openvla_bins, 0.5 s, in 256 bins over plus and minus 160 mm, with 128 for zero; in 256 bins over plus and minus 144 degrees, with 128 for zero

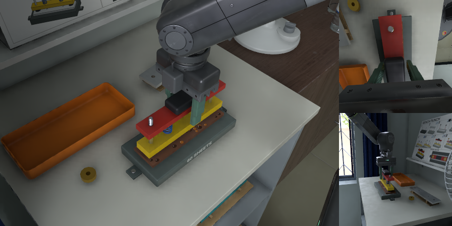R 27 -7 674, -3 69 73, 68 55 -49, 54. Camera 576, 3 -69 -73

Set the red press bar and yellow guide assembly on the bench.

127 143 144 128 128 128 32
